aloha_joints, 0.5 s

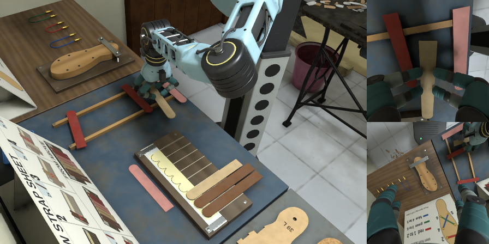R joints 111 16 -93 77 109 -97 -27, 489 -28 1149, 0 0 -100, 0 100 0, 112, tips 19 -66 131, 19 66 131, -19 66 131, -19 -66 131. L joints 67 59 -100 130 60 -76 92, 318 178 851, 1 0 -100, -96 -27 -1, 15, tips 18 15 108, 19 -16 108, -19 -16 108, -19 15 108. Torso joints 740. Base. Camera 475 974 1590, -21 -66 -72, -97 24 6
[1.164, 1.028, -1.741, 2.277, 1.052, -1.322, 1.607, 0.13, 0.018, 0.015, 0.108, 0.019, -0.016, 0.108, -0.019, -0.016, 0.108, -0.019, 0.015, 0.108, 1.934, 0.272, -1.616, 1.352, 1.901, -1.697, -0.478, 1.00, 0.019, -0.066, 0.131, 0.019, 0.066, 0.131, -0.019, 0.066, 0.131, -0.019, -0.066, 0.131, 0.740, 0.000, 0.000, 0.000]

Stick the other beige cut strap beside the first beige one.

[1.215, 1.493, -1.783, 2.388, 1.115, -1.217, 0.742, 0.00, 0.018, 0.010, 0.105, 0.019, -0.008, 0.103, -0.019, -0.008, 0.103, -0.019, 0.007, 0.103, 1.934, 0.271, -1.617, 1.350, 1.901, -1.698, -0.479, 1.00, 0.019, -0.066, 0.131, 0.019, 0.066, 0.131, -0.019, 0.066, 0.131, -0.019, -0.066, 0.131, 0.740, 0.000, 0.000, 0.000]
